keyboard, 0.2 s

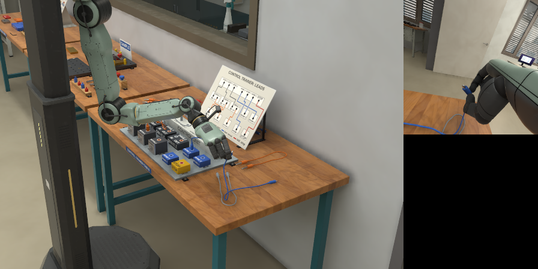R 103 914 1642, 42 88 -23, 24 -35 -91, 0, tips 23 43 129, 25 67 130, 8 54 76, -14 52 67. Base. Camera 1078, 0 44 90, 100 -1 0

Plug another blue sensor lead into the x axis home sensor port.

> d18 f32 s8 i1 e1 j3 thumb 0 1 -1 index 0 -1 -1
